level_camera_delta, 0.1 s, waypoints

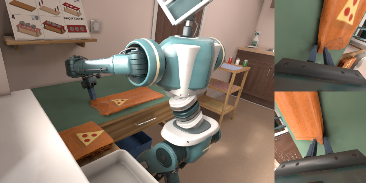R 95 485 1273, 31 87 -39, -56 50 66, 22. L -236 485 987, 32 87 -39, 55 -50 -66, 22. Base. Camera 516, 3 39 92, 100 -7 0

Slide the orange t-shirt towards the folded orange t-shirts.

R496497504500500499500 L496496505501500500500 B500500500
